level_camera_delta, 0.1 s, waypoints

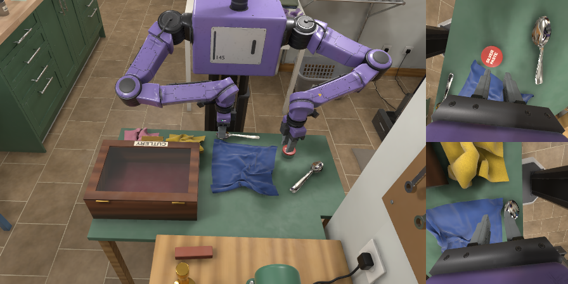R 68 856 849, -1 100 0, 0 0 100, 32. L 324 850 777, 0 100 -1, 28 -1 -96, 30. Base. Camera 931, 3 73 68, 100 -4 0

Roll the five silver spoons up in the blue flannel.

R494510494500500500500 L480510530501514500504 B500500500
